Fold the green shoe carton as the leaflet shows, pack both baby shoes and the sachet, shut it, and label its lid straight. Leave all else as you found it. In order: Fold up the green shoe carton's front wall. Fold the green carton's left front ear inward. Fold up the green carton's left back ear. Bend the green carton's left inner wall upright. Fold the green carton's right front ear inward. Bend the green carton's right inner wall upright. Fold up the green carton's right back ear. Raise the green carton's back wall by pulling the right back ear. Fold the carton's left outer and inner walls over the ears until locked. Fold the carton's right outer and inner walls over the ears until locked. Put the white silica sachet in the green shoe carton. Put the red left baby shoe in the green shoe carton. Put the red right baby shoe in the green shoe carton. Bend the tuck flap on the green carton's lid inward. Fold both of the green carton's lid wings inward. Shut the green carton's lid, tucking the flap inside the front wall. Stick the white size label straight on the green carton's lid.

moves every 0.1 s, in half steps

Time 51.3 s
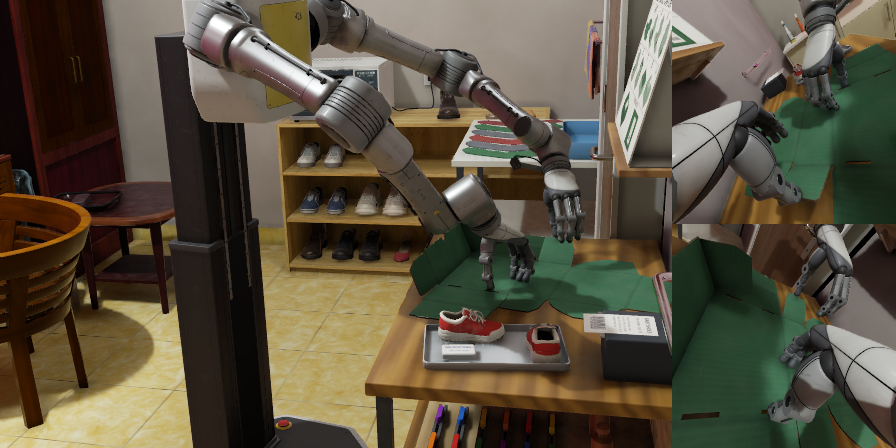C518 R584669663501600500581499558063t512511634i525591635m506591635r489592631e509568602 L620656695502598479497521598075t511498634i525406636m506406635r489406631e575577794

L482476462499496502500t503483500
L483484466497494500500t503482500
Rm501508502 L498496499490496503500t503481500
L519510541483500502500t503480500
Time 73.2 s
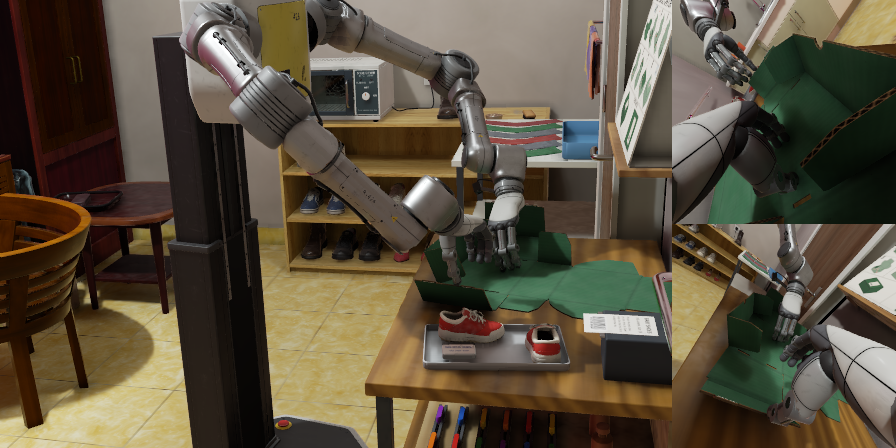C518 R561652636514597518558478578069t512509634i525594636m507594635r489594631e475561577 L592669689522596484544505590048t513481633i525416635m506418635r489416631e575579792

R470542435522510485500
R479562455521506483500t501508500
R491574480518504484500t498490502
R498554496513502490500t497482502
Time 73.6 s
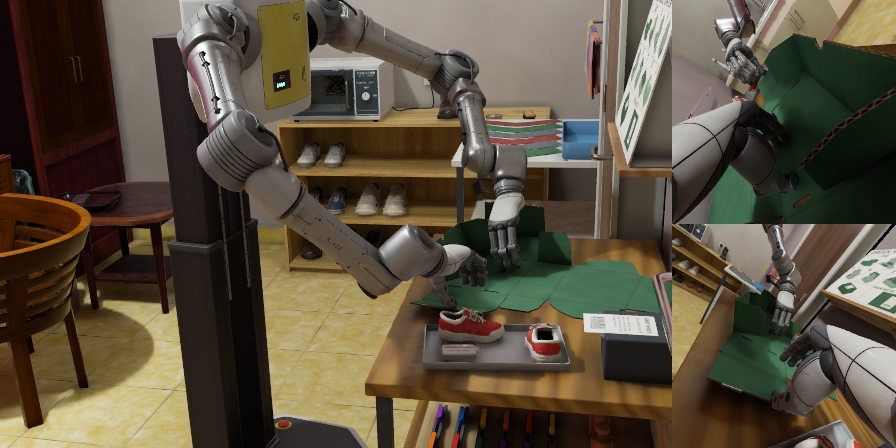C518 R556663625526591532558459571052t515525633i525594636m507594635r489594631e462578580 L592669689522596484544505590047t514481633i525416635m506418635r489416631e575579792

R500522500t497482501
Rt498486500
Rt499493500
Rt499494500
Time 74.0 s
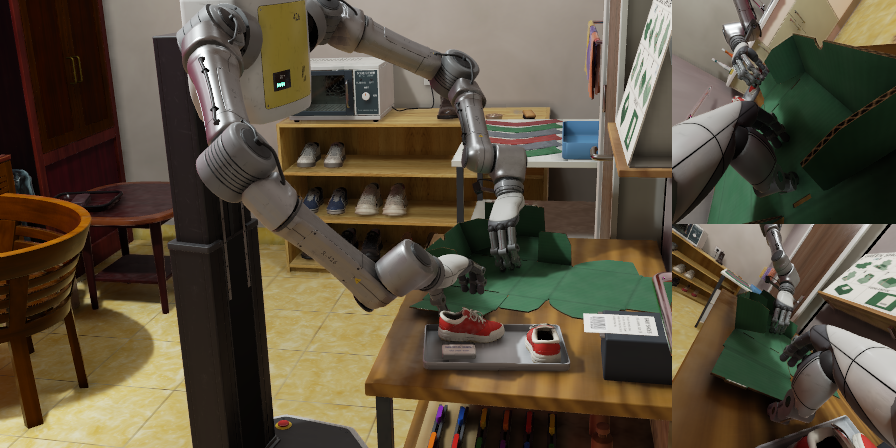C518 R555666625528590534557456569067t512510634i525594636m507594635r489594631e461581581 L592669689522596484544505590047t514481633i525416635m506418635r489416631e575579792

Rt499494500
R507504508
R514504524
R520494536497498500500t499495500
